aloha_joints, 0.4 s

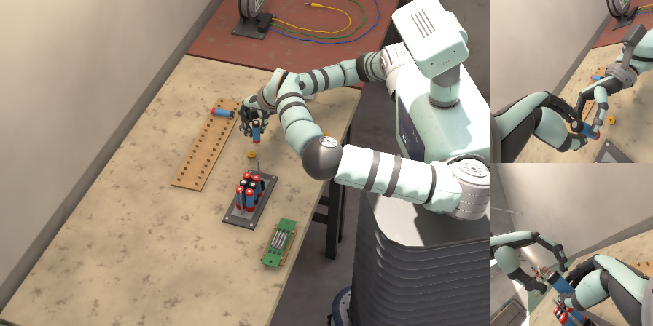R joints 0 51 -1 115 136 -35 25, 442 -234 154, 8 100 0, 100 -8 0, 16, tips 12 24 105, 18 52 105, 3 53 105. L joints 112 10 -81 79 92 -69 75, 441 -228 187, 0 0 -100, -71 70 0, 31, tips 12 -18 105, 18 -61 105, 4 -61 106. Torso joints 247. Base. Camera 625 1115 1422, -8 -70 -71, -99 15 -5
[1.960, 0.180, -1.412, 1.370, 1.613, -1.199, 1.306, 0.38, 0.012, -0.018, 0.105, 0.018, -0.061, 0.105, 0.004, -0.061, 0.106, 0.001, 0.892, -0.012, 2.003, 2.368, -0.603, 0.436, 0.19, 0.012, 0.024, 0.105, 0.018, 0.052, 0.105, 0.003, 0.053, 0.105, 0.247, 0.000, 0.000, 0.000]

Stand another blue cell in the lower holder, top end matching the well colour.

[1.961, 0.177, -1.412, 1.369, 1.613, -1.199, 1.308, 0.26, 0.013, -0.023, 0.105, 0.018, -0.056, 0.105, 0.004, -0.055, 0.106, 0.001, 0.892, -0.012, 2.003, 2.369, -0.604, 0.436, 0.01, 0.015, 0.044, 0.098, 0.017, 0.039, 0.101, 0.003, 0.046, 0.103, 0.247, 0.000, 0.000, 0.000]
